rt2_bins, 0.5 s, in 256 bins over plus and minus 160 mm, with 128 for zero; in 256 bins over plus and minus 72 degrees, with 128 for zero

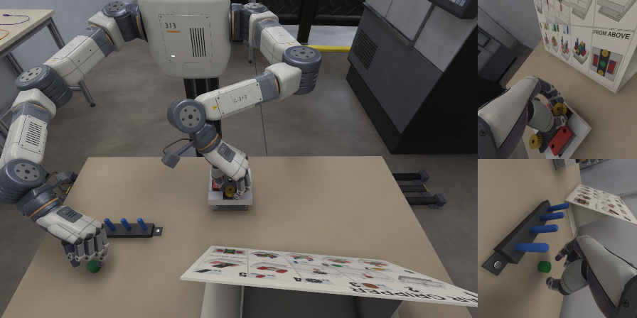R 777 -177 41, 57 0 -82, 0 100 0, 24, tips 15 20 125, 15 73 126, 6 44 74, -10 40 66, -21 39 60. L 624 143 93, 0 -1 -100, -38 -93 0, 22, tips 15 -27 125, 24 -64 125, 7 -64 126, -10 -40 66, -21 -39 60. Camera 980 152 607, -67 2 -74, 2 100 1

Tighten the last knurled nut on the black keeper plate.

0 128 128 128 128 128 128 192 128 128 128 128 128 128 128 128 128 128 128 128 128 128 128 128 129 128 128 128 89 249 132 100 116 127 142 123 127 142 122 128 128 124 129 127 125
